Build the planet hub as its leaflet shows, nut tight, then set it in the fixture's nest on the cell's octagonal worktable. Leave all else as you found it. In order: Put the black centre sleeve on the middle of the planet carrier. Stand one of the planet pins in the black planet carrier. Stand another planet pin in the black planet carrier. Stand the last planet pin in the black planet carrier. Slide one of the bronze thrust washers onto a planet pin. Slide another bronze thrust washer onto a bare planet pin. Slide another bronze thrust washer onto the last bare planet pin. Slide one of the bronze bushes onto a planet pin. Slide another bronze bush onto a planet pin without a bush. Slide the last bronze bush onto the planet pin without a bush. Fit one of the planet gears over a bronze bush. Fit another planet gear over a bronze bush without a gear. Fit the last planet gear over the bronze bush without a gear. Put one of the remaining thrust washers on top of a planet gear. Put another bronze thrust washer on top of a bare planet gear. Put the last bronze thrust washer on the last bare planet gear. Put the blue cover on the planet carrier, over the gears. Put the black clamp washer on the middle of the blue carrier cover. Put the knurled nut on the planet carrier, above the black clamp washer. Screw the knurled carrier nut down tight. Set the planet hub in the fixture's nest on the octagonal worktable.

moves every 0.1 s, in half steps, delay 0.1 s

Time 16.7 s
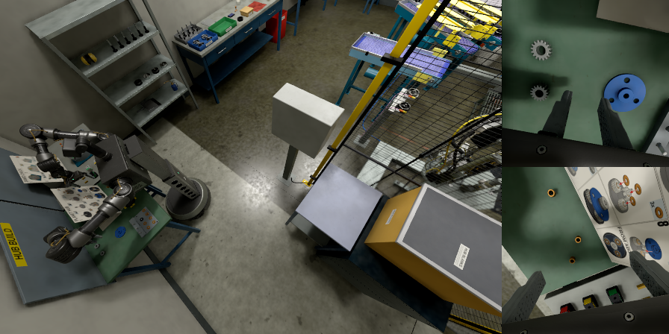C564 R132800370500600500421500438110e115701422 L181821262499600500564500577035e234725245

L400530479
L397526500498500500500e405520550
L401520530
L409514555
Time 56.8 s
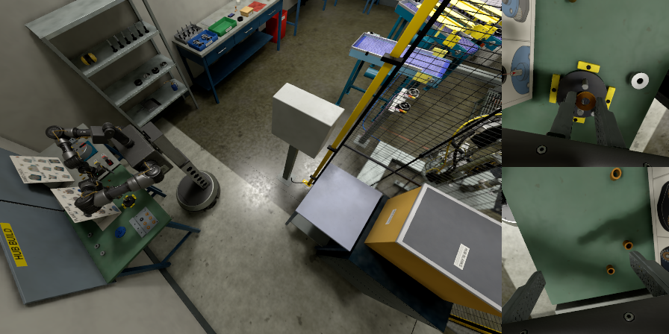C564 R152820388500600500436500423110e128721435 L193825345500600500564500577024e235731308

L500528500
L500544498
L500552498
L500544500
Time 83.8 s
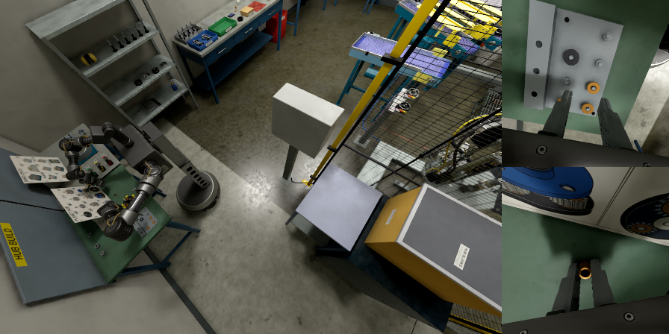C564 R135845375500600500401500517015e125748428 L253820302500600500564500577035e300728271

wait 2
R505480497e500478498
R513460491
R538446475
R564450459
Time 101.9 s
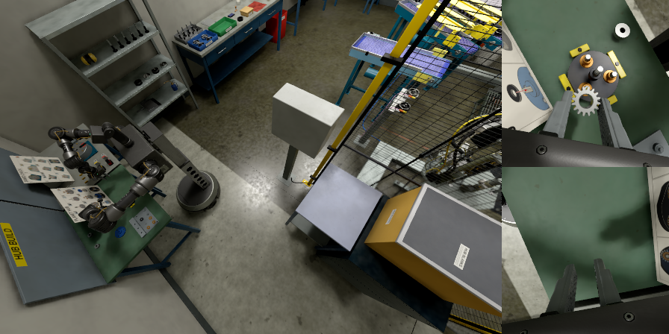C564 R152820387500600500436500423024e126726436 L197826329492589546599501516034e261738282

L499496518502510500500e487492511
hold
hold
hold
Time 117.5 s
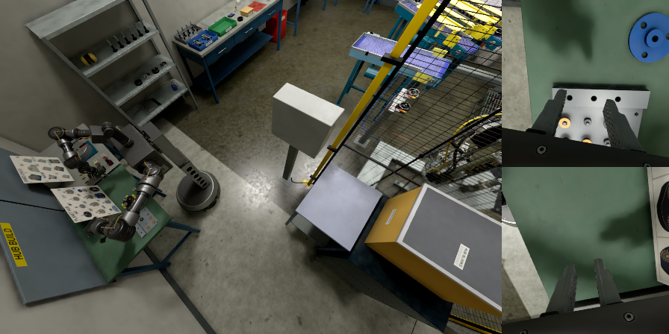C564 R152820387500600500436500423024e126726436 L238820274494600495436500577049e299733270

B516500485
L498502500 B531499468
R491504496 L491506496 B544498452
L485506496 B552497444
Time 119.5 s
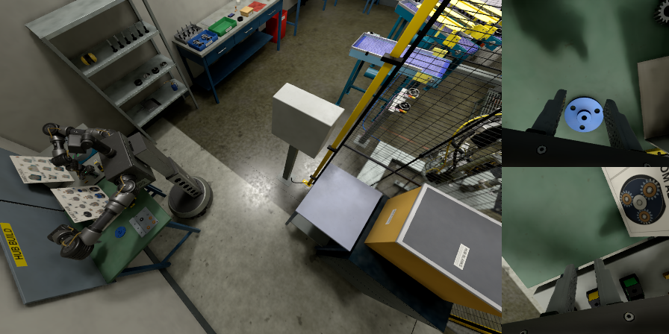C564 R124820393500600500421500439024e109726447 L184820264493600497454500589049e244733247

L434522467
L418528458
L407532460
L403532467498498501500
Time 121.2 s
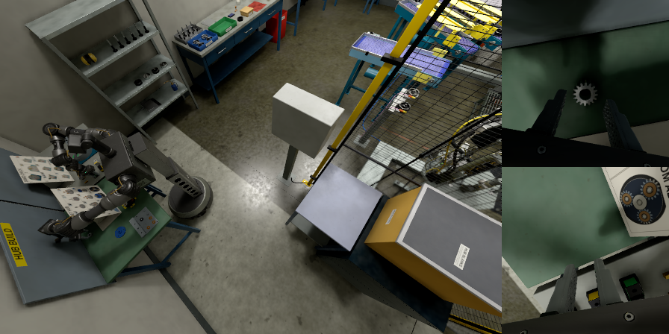C564 R124820393500600500421500439024e109726447 L138838271493600496453500588049e200748276

L498534500
L500542500
L499532498
L500518498
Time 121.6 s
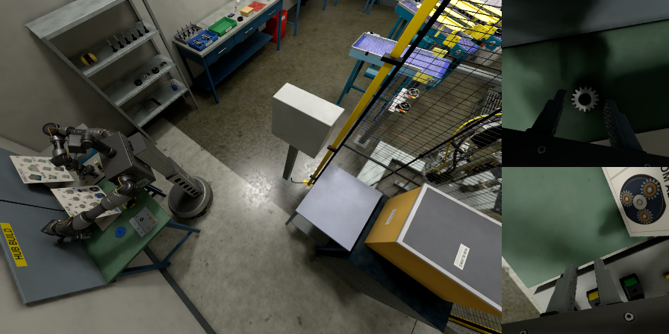C564 R124820393500600500421500439024e109726447 L137843271493600496453500588049e200751277

hold
hold
L500500500500500500473
hold
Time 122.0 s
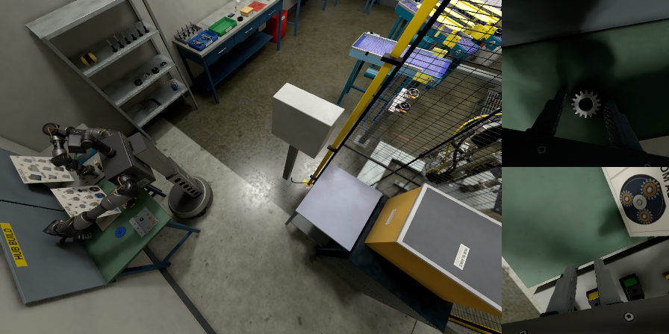C564 R124820393500600500421500439024e109726447 L137845271493600496453500588049e200753277

hold
hold
hold
hold
L500478500
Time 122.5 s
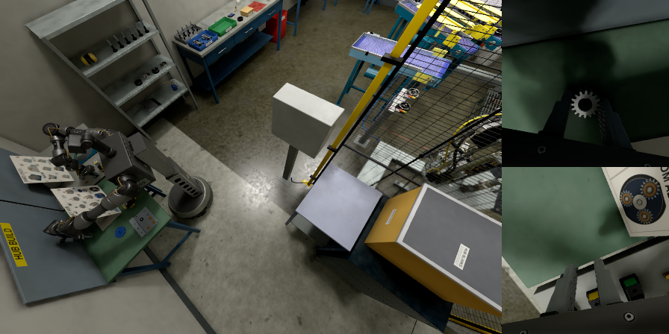C564 R124820393500600500421500439024e109726447 L137845271493600496453500588034e199753277

L505456497
L521438483
L543438468500502500500e546446448
L562450450e562450437
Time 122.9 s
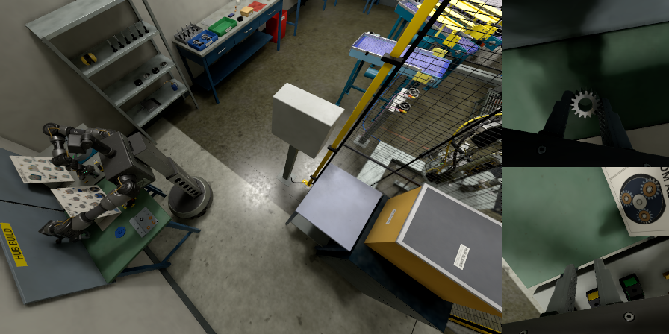C564 R124821393500600500421500439024e109726447 L139837269492600495453500588034e201749275

L573464440
L579478435
L579480440
L586476462
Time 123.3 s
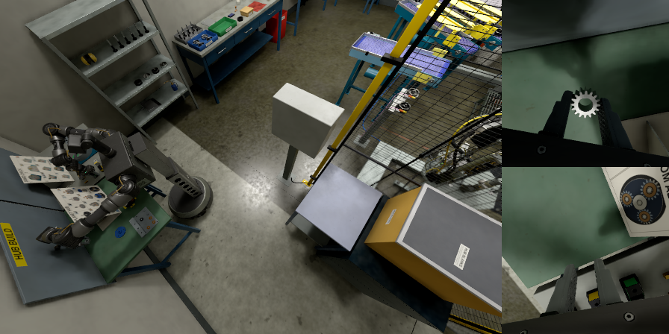C564 R124820393500600500421500439024e109726447 L153830258492600496454500589034e214741263

L589472490
L593468518
L590468535e577476464
L578470541502500500500e567474474
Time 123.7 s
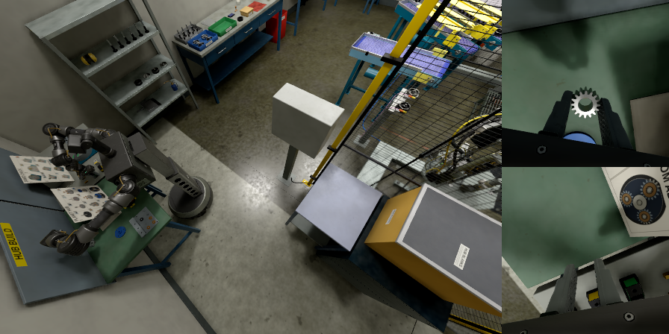C564 R124820393500600500421500439024e109726447 L171825257492600495454500589034e231737252

L567474536e554478481
L549482527e538480489
L532488519e519482497
hold
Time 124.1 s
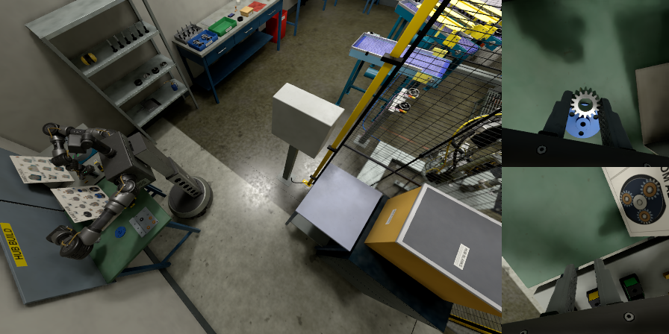C564 R124820393500600500421500439024e109726447 L183820263491600496454500589034e243733248

L505498503
hold
L500500500
hold
B496500504
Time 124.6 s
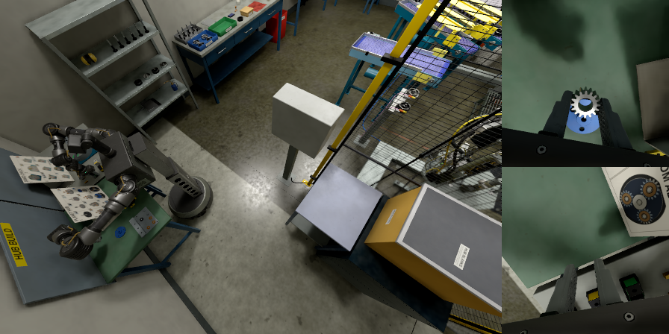C564 R124820393500600500421500439024e109726447 L184820264492600496454499589034e244732248

B484500515
B469499529
R510494502 L512494503 B455498541
B448498546
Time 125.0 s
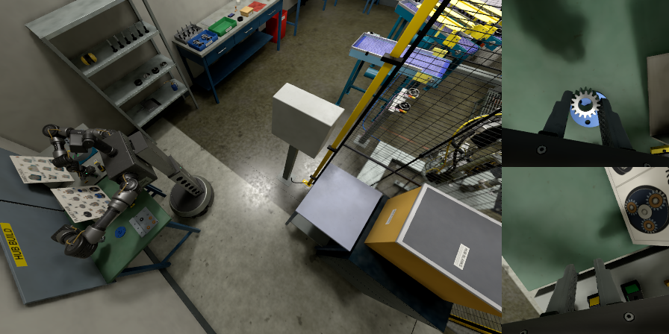C564 R128821391501600500424501435024e112726444 L194821264493600496450500587034e256732251

R510494502 L512494503 B447498546
B455499541
B467499530
L488504497 B484500515
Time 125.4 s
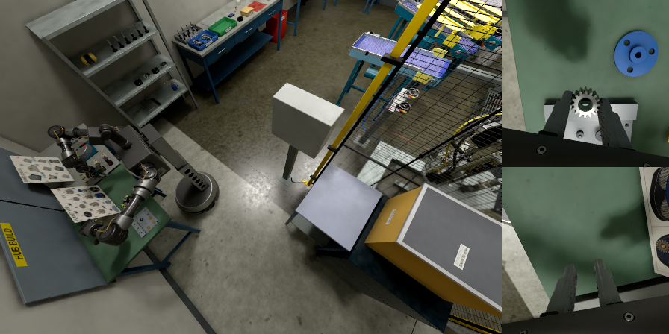C564 R150820388499600500433499425024e124726437 L232820272492600495439499579034e293732266

R492504498 L490504498
hold
hold
hold
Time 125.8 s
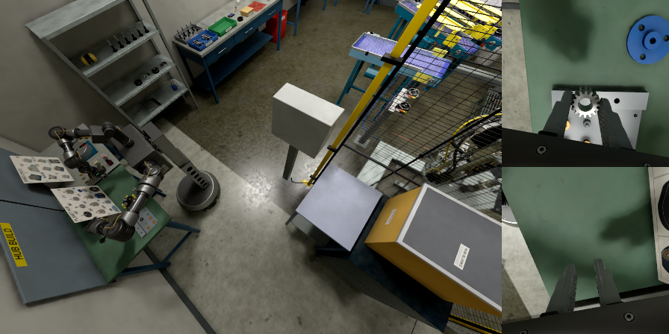C564 R152820388500600500435500424024e127726437 L237820273493600495437499578034e299732270

hold
hold
hold
hold
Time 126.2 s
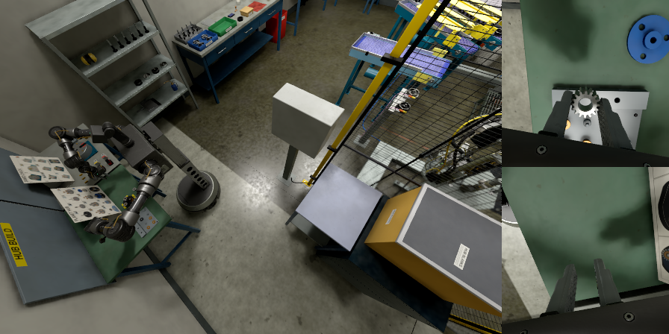C564 R153820388500600500435500424024e127726437 L237820273493600495437499578034e299732270

hold
hold
L492500523500506500500
L480502546500512500500
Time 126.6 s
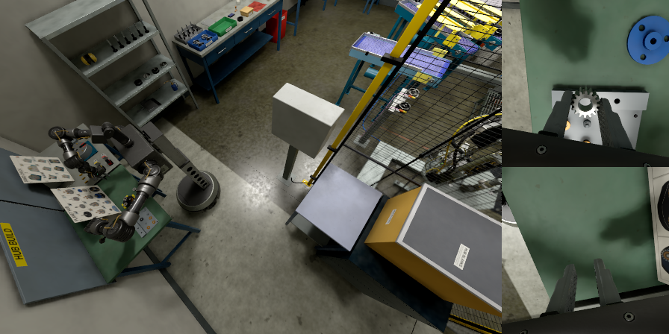C564 R152820388500600500435500424024e127726437 L237820273493600495437499578034e299732270

L466504578500518500500
L456502598500522500500
L451502611500526500500e420494521
L450504613500528500500e413492527
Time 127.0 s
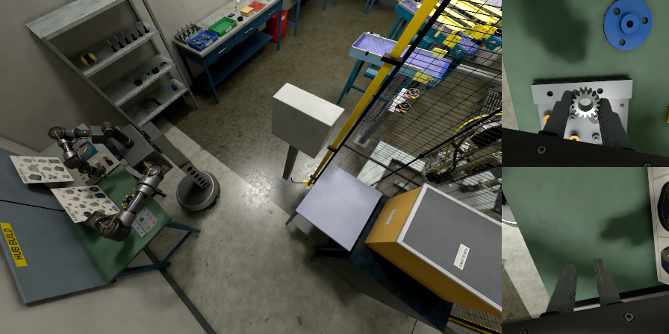C564 R152820388500600500435500424024e127726437 L231821286492600495445500584034e291732271

L451504611500528500500e409494532
L451504611500528500500e408500536
L451504611500528500500e407502542
L453504612502526500500e406498552
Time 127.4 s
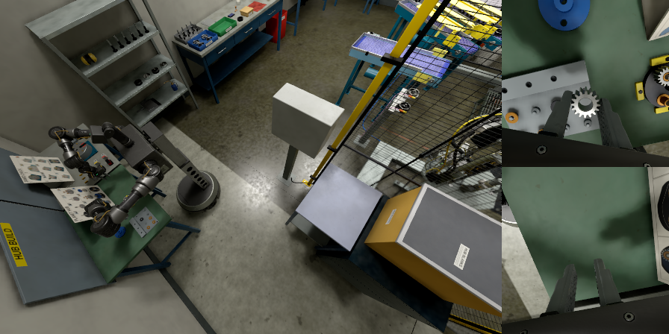C564 R152820388500600500435500424024e127726437 L222822307492600496462500593034e273731277

L452504614502526500500e406498559
L453504610500526500500
L456504600500526500500
L464504586500522500500
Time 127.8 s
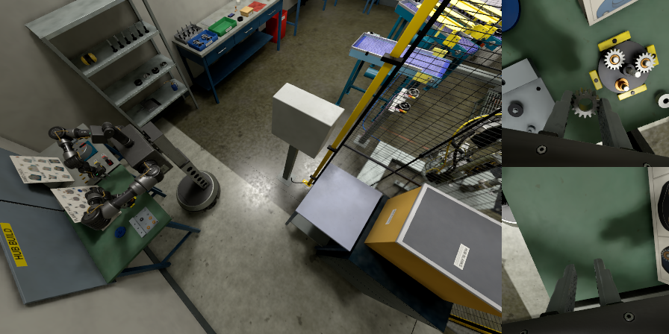C564 R152820388500600500435500424024e127726437 L212823329491600498479500598034e255731288

L474502561502514500500
L484500539500508500500
L494500517500504500500
L499500506
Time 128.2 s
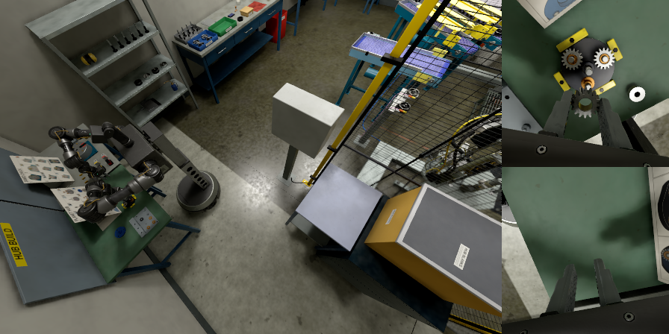C564 R152820388500600500435500424024e127726437 L206823342491600499490500599034e245732297

hold
hold
L498522500
L498544500
L500562500
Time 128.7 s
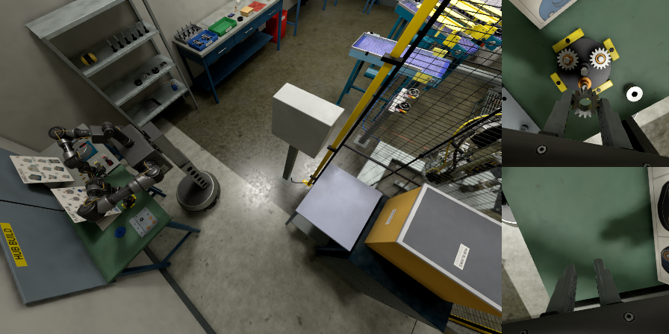C564 R152820388500600500435500424024e127726437 L206824343491600499491500600034e244733297

L500560500
L500546500
L500530500
L500520500
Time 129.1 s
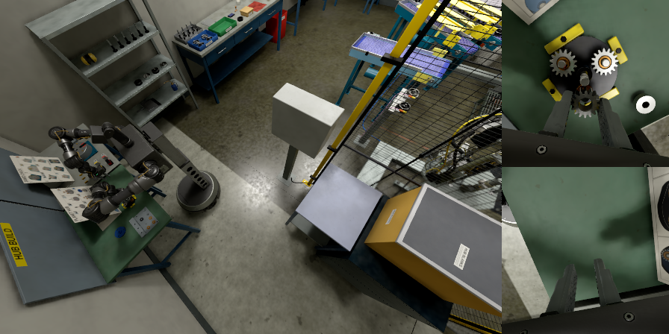C564 R152820388500600500435500424024e127726437 L206836343492600499491500600034e242742297

L502520500
L500520500e498510501
L500518500
L500512500
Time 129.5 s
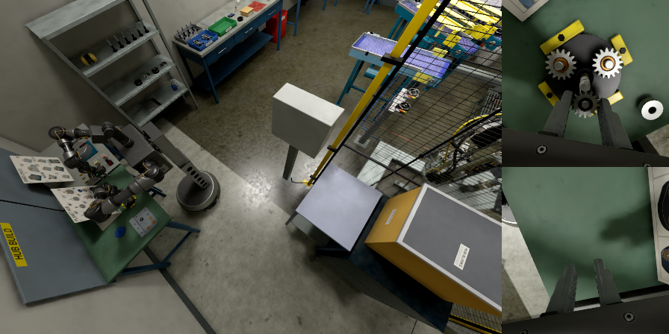C564 R152820388500600500435500424024e127726437 L206840343491600499491500600034e242745297

hold
hold
hold
L500500500500502500510
L500500500500502500509
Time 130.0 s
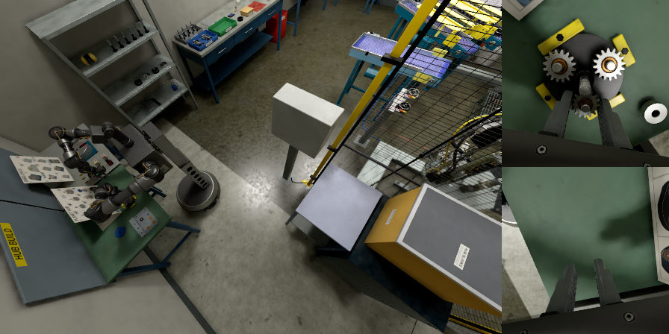C564 R152820388500600500435500424024e127726437 L206841343491600499491500600034e241746298

hold
hold
hold
hold
L500486500
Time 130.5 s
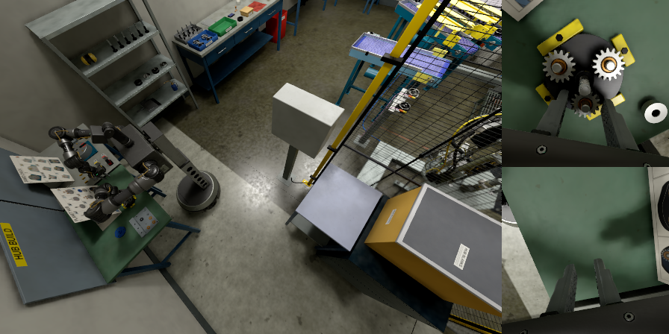C564 R152820388500600500435500424024e127726437 L206841343491600499492500600043e241746298

L500462500
L505436497
L510420492
L527430482500506500500
